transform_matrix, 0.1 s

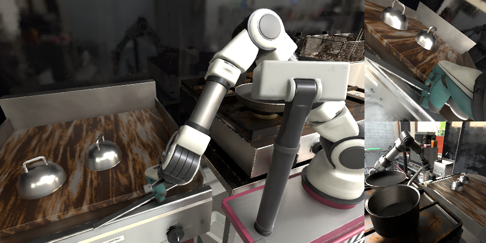R 444 455 -1, 2 4 -100, 98 21 3, 6, tips 17 32 107, 18 60 109, 6 45 63, -10 43 56. Camera -6 533 497, 83 -32 -46, -36 -93 -1
matrix: -0.213 0.977 0.021 0.444 0.976 0.212 0.040 0.455 0.035 0.029 -0.999 -0.001; gripper: 0.006; thumb: 0.017 0.032 0.107; index: 0.018 0.060 0.109; middle: 0.006 0.045 0.063; ring: -0.010 0.043 0.056

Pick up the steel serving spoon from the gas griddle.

matrix: -0.219 0.976 0.020 0.451 0.974 0.217 0.063 0.466 0.058 0.033 -0.998 0.000; gripper: 0.000; thumb: 0.017 0.041 0.102; index: 0.020 0.049 0.102
